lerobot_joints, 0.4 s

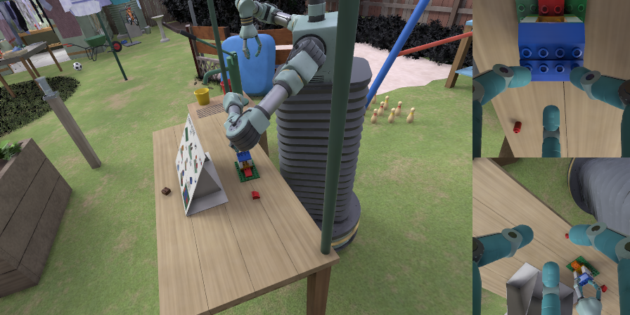R joints 101 44 -71 126 -117 135 82, 365 -190 420, 0 0 -100, -69 72 0, 39, tips 0 -28 146, 24 14 146, -24 14 146. L joints 51 54 -73 129 -154 111 93, 347 241 117, 0 0 -100, 53 85 0, 42, tips 0 28 147, 26 -15 146, -25 -14 146. Torso joints 421. Base. Camera -15 1163 802, 32 -73 -60, -95 -28 -16
{"right_j1.pos": 101.3, "right_j2.pos": 44.2, "right_j3.pos": -71.4, "right_j4.pos": 125.6, "right_j5.pos": -117.5, "right_j6.pos": 134.7, "right_j7.pos": 82.2, "right_grip.pos": 28, "right_thumb_x.pos": 0.0, "right_thumb_y.pos": -27.6, "right_thumb_z.pos": 146.2, "right_index_x.pos": 23.9, "right_index_y.pos": 13.8, "right_index_z.pos": 146.2, "right_middle_x.pos": -24.1, "right_middle_y.pos": 13.6, "right_middle_z.pos": 146.4, "left_j1.pos": 50.5, "left_j2.pos": 54.2, "left_j3.pos": -73.4, "left_j4.pos": 129.5, "left_j5.pos": -154.0, "left_j6.pos": 111.1, "left_j7.pos": 93.3, "left_grip.pos": 29, "left_thumb_x.pos": 0.0, "left_thumb_y.pos": 28.2, "left_thumb_z.pos": 146.7, "left_index_x.pos": 25.6, "left_index_y.pos": -15.0, "left_index_z.pos": 146.0, "left_middle_x.pos": -25.0, "left_middle_y.pos": -14.3, "left_middle_z.pos": 146.0, "t1.pos": 420.7, "forward.pos": 0.0, "left.pos": 0.0, "turn_left.pos": 0.0}

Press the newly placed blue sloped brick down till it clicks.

{"right_j1.pos": 101.3, "right_j2.pos": 44.2, "right_j3.pos": -71.4, "right_j4.pos": 125.6, "right_j5.pos": -117.5, "right_j6.pos": 134.7, "right_j7.pos": 82.2, "right_grip.pos": 28, "right_thumb_x.pos": 0.0, "right_thumb_y.pos": -27.8, "right_thumb_z.pos": 146.3, "right_index_x.pos": 23.7, "right_index_y.pos": 13.9, "right_index_z.pos": 146.6, "right_middle_x.pos": -23.6, "right_middle_y.pos": 13.9, "right_middle_z.pos": 147.1, "left_j1.pos": 49.3, "left_j2.pos": 53.9, "left_j3.pos": -73.7, "left_j4.pos": 128.5, "left_j5.pos": -154.8, "left_j6.pos": 109.9, "left_j7.pos": 93.3, "left_grip.pos": 28, "left_thumb_x.pos": 0.0, "left_thumb_y.pos": 27.0, "left_thumb_z.pos": 145.7, "left_index_x.pos": 24.0, "left_index_y.pos": -13.6, "left_index_z.pos": 146.3, "left_middle_x.pos": -23.8, "left_middle_y.pos": -14.3, "left_middle_z.pos": 145.9, "t1.pos": 420.7, "forward.pos": 0.0, "left.pos": -0.1, "turn_left.pos": 0.0}
